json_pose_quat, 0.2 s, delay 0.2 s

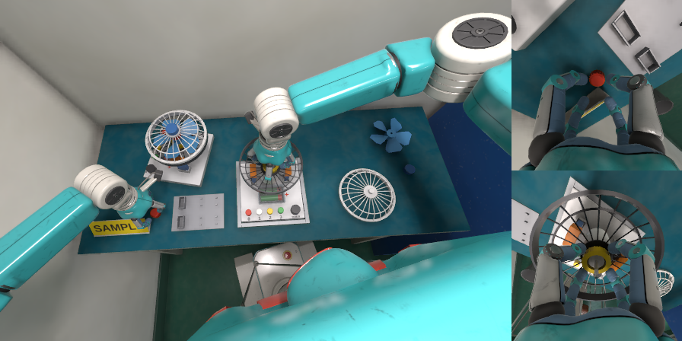R 396 -7 132, -1 0 -100, -45 -90 0, 45, tips 0 -29 123, 30 0 123, 0 29 123, -30 0 123. L 395 348 48, 0 1 -100, -23 -97 -1, 39, tips 0 26 123, 26 0 123, 0 -26 123, -27 0 123. Base. Camera 168 91 694, 37 -9 -93, -29 -96 -2
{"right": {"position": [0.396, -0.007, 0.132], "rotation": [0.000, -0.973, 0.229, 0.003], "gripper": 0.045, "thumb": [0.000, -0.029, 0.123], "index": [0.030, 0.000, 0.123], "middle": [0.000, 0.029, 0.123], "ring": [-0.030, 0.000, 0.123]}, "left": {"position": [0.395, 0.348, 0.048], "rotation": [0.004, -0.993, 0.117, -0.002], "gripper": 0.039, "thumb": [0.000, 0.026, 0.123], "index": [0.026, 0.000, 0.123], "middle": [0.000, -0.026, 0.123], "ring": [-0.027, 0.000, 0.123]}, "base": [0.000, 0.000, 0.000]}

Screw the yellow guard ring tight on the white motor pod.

{"right": {"position": [0.396, -0.007, 0.131], "rotation": [-0.001, -0.989, 0.150, 0.004], "gripper": 0.020, "thumb": [0.000, -0.002, 0.110], "index": [-0.007, 0.000, 0.103], "middle": [0.000, -0.009, 0.102], "ring": [0.008, 0.000, 0.102]}, "left": {"gripper": 0.040, "thumb": [0.000, 0.027, 0.123], "index": [0.027, 0.000, 0.123]}, "base": [0.000, 0.000, 0.001]}
